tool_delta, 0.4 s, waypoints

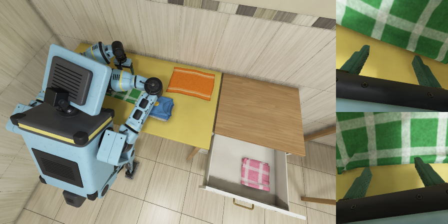R -364 863 573, 9 95 28, 98 -4 -19, 84. L -309 866 736, 0 100 -1, -98 0 19, 84. Base. Camera 1787, 0 90 43, 100 1 0

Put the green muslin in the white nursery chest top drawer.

R487501570499500518500 L512493571500500518500 B500500500
